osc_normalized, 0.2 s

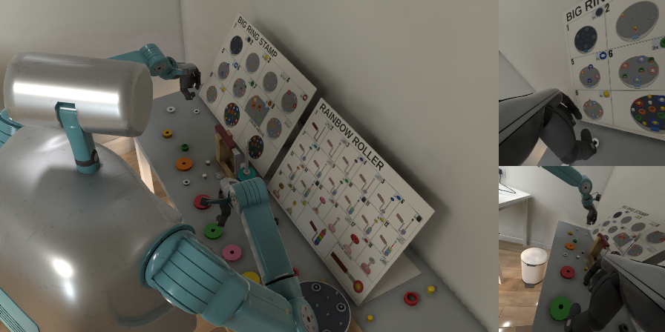R 377 11 881, -20 24 -95, 76 65 0, 31, tips 16 15 107, 16 78 108, 6 44 74. L 669 384 876, 13 -28 -95, -91 -42 0, 12, tips 18 -28 107, 17 -66 107, 6 -44 75. Base. Camera -254 -628 1975, 53 45 -72, 66 -75 1

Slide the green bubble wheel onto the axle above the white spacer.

[-0.049, 0.016, -0.220, 0.000, 0.000, 0.000, 0.36, 0.000, 0.000, 0.000, 0.000, 0.000, 0.000, 0.000, 0.000, 0.000, 0.000, 0.000, 0.000, 0.000, 0.000, 0.000, 0.74, 0.000, 0.000, 0.000, 0.000, 0.000, 0.000, 0.000, 0.000, 0.000, 0.000, 0.000, 0.000]
